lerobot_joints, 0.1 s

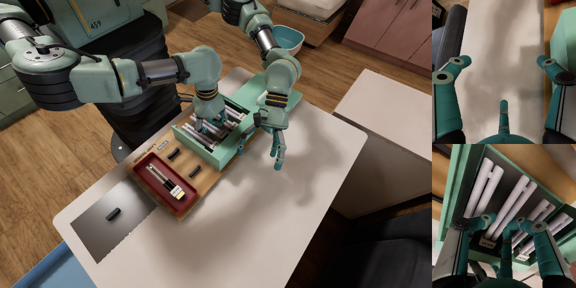R joints 93 10 -104 82 -111 89 132, 529 7 76, 1 4 -100, -4 100 4, 16, tips 0 -23 145, 6 11 140, -5 11 140. L joints 81 16 -96 46 -71 50 -152, 725 23 76, 32 -63 -71, -89 -46 0, 124, tips 0 70 147, 60 -35 147, -60 -35 147. Torso joints 275. Base. Camera 805 -278 610, -34 39 -86, 76 65 -1
{"right_j1.pos": 93.3, "right_j2.pos": 9.9, "right_j3.pos": -104.0, "right_j4.pos": 81.8, "right_j5.pos": -110.7, "right_j6.pos": 89.0, "right_j7.pos": 132.2, "right_grip.pos": 11, "right_thumb_x.pos": 0.0, "right_thumb_y.pos": -23.2, "right_thumb_z.pos": 145.4, "right_index_x.pos": 5.8, "right_index_y.pos": 10.9, "right_index_z.pos": 140.3, "right_middle_x.pos": -5.2, "right_middle_y.pos": 10.6, "right_middle_z.pos": 140.4, "left_j1.pos": 81.4, "left_j2.pos": 15.7, "left_j3.pos": -95.6, "left_j4.pos": 46.4, "left_j5.pos": -71.0, "left_j6.pos": 49.9, "left_j7.pos": -152.0, "left_grip.pos": 87, "left_thumb_x.pos": 0.0, "left_thumb_y.pos": 70.1, "left_thumb_z.pos": 147.0, "left_index_x.pos": 60.5, "left_index_y.pos": -34.7, "left_index_z.pos": 146.7, "left_middle_x.pos": -60.3, "left_middle_y.pos": -34.6, "left_middle_z.pos": 146.6, "t1.pos": 275.0, "forward.pos": 0.0, "left.pos": 0.0, "turn_left.pos": 0.0}

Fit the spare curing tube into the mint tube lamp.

{"right_j1.pos": 93.3, "right_j2.pos": 9.5, "right_j3.pos": -104.0, "right_j4.pos": 80.3, "right_j5.pos": -110.4, "right_j6.pos": 89.0, "right_j7.pos": 131.1, "right_grip.pos": 21, "right_thumb_x.pos": 0.0, "right_thumb_y.pos": 16.0, "right_thumb_z.pos": 118.7, "right_index_x.pos": -23.0, "right_index_y.pos": -13.0, "right_index_z.pos": 108.3, "right_middle_x.pos": 23.2, "right_middle_y.pos": -13.4, "right_middle_z.pos": 107.9, "left_j1.pos": 81.4, "left_j2.pos": 15.7, "left_j3.pos": -95.6, "left_j4.pos": 46.4, "left_j5.pos": -71.0, "left_j6.pos": 49.9, "left_j7.pos": -152.0, "left_grip.pos": 87, "left_thumb_x.pos": 0.0, "left_thumb_y.pos": 69.6, "left_thumb_z.pos": 147.0, "left_index_x.pos": 60.9, "left_index_y.pos": -34.6, "left_index_z.pos": 147.2, "left_middle_x.pos": -60.7, "left_middle_y.pos": -34.7, "left_middle_z.pos": 146.6, "t1.pos": 275.0, "forward.pos": 0.0, "left.pos": 0.0, "turn_left.pos": 0.0}
